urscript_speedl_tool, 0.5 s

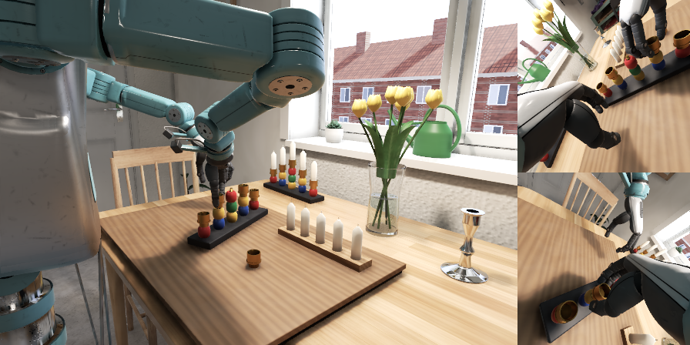R -105 250 799, 0 100 -1, -1 1 100, 35, tips 15 22 125, 24 72 125, 6 72 126. L -139 250 990, 0 100 0, -98 0 21, 52, tips 15 -13 124, 24 -80 126, 6 -80 125. Base. Camera 374, 0 23 97, 100 0 0

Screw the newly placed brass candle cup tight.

speedl(in_tool([-0.004, 0.002, -0.002, 0.00, -0.01, -0.85]), a=5) # right
rq_move(162) # right
set_thumb([0.000, 0.000, 0.000]) # right
set_index([0.000, 0.000, 0.000]) # right
set_middle([0.000, 0.000, 0.000]) # right
speedl(in_tool([0.000, 0.000, 0.000, 0.00, 0.00, 0.00]), a=5) # left
rq_move(117) # left
set_thumb([0.000, 0.000, 0.000]) # left
set_index([0.000, 0.000, 0.000]) # left
set_middle([0.000, 0.000, 0.000]) # left
set_base([0.000, 0.000, 0.000])
